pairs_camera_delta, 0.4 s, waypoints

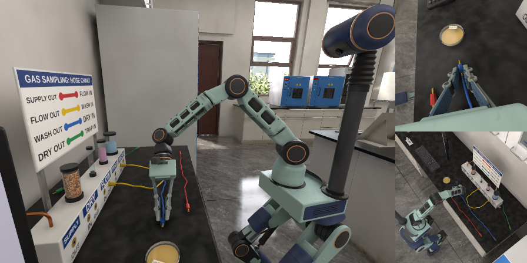R -118 281 629, 7 91 -41, -99 2 -14, 15. Base. Camera 456, 2 -97 -25

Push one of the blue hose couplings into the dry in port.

position x=-2 y=-6 z=-2 rotation rx=+0.0 ry=+1.9 rz=+0.5 grip=-15
